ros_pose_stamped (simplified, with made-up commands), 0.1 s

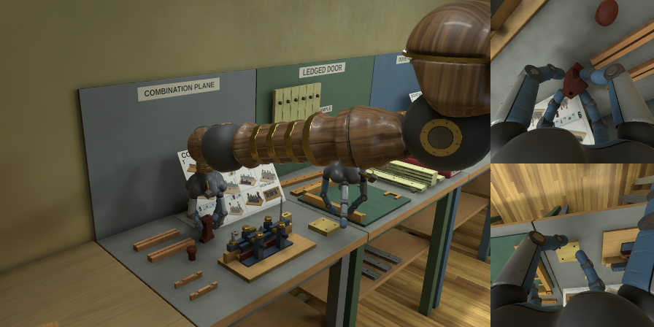R 619 -164 114, 0 0 -100, 72 69 0, 29, tips 0 -25 179, 147 0 157, 0 24 179, -146 0 157. L 872 195 67, 0 0 -100, -30 95 0, 48, tips 0 34 179, 34 0 179, 0 -34 179, -34 0 179. Base. Camera -248 854 728, 76 -55 -33, -58 -81 1
right_pose: {position: {x: 0.6187, y: -0.1643, z: 0.1137}, orientation: {x: -0.392, y: -0.920, z: 0.001, w: 0.001}}
right_gripper: {position: 0.0286}
right_thumb: {thumb_x: 0.0000, thumb_y: -0.0246, thumb_z: 0.1787}
right_index: {index_x: 0.1465, index_y: -0.0001, index_z: 0.1570}
right_middle: {middle_x: -0.0002, middle_y: 0.0235, middle_z: 0.1790}
right_ring: {ring_x: -0.1462, ring_y: 0.0001, ring_z: 0.1574}
left_pose: {position: {x: 0.8723, y: 0.1948, z: 0.0669}, orientation: {x: 0.153, y: -0.988, z: 0.001, w: 0.001}}
left_gripper: {position: 0.0479}
left_thumb: {thumb_x: 0.0000, thumb_y: 0.0336, thumb_z: 0.1787}
left_index: {index_x: 0.0335, index_y: -0.0001, index_z: 0.1793}
left_middle: {middle_x: 0.0000, middle_y: -0.0340, middle_z: 0.1791}
left_ring: {ring_x: -0.0344, ring_y: -0.0002, ring_z: 0.1789}
base: {forward: 0.0000, left: 0.0000, turn_left: 0.000}

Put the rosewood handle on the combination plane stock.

right_pose: {position: {x: 0.6188, y: -0.1645, z: 0.1137}, orientation: {x: -0.392, y: -0.920, z: 0.001, w: 0.001}}
right_gripper: {position: 0.0293}
right_thumb: {thumb_x: 0.0000, thumb_y: -0.0251, thumb_z: 0.1787}
right_index: {index_x: 0.1471, index_y: -0.0001, index_z: 0.1564}
right_middle: {middle_x: -0.0002, middle_y: 0.0243, middle_z: 0.1790}
right_ring: {ring_x: -0.1458, ring_y: 0.0000, ring_z: 0.1575}
left_pose: {position: {x: 0.8731, y: 0.1937, z: 0.0671}, orientation: {x: 0.154, y: -0.988, z: 0.000, w: 0.000}}
left_gripper: {position: 0.0383}
left_thumb: {thumb_x: 0.0000, thumb_y: 0.0286, thumb_z: 0.1787}
left_index: {index_x: 0.0276, index_y: -0.0001, index_z: 0.1793}
left_middle: {middle_x: 0.0000, middle_y: -0.0280, middle_z: 0.1792}
left_ring: {ring_x: -0.0294, ring_y: -0.0002, ring_z: 0.1789}
base: {forward: 0.0001, left: 0.0001, turn_left: 0.000}
